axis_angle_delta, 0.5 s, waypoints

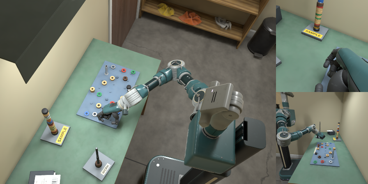R 500 -83 64, 2 42 -91, 100 0 2, 25, tips 17 19 107, 17 74 108, 6 43 74, -10 40 66, -21 39 59. Camera 335 460 1332, 3 -52 -85, -97 -22 10

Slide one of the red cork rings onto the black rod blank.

position: 0.2 -20.2 2.0; rotation: 0.05 -0.05 -1.00 22.9; gripper: 2.5; thumb: 0.0 0.0 0.0; index: 0.0 0.0 0.0; middle: 0.0 0.0 0.0; ring: 0.0 0.0 0.0; little: 0.0 0.0 0.0
